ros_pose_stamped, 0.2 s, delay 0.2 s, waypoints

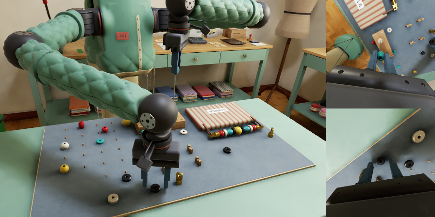R 1001 -219 37, 0 0 -100, -48 -88 0, 44. L 733 -30 238, 0 0 -100, 71 -70 0, 19. Camera 1409 -410 500, -79 39 -48, 43 90 4
right_pose: {position: {x: 1.0012, y: -0.2188, z: 0.0367}, orientation: {x: -0.969, y: 0.247, z: 0.000, w: 0.000}}
right_gripper: {position: 0.0436}
left_pose: {position: {x: 0.7325, y: -0.0302, z: 0.2380}, orientation: {x: -0.922, y: -0.388, z: -0.001, w: 0.001}}
left_gripper: {position: 0.0195}

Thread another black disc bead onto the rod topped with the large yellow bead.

right_pose: {position: {x: 1.0013, y: -0.2195, z: 0.0230}, orientation: {x: -0.969, y: 0.247, z: -0.001, w: -0.001}}
right_gripper: {position: 0.0216}
left_pose: {position: {x: 0.7323, y: -0.0300, z: 0.1827}, orientation: {x: -0.920, y: -0.392, z: -0.002, w: 0.000}}
left_gripper: {position: 0.0171}
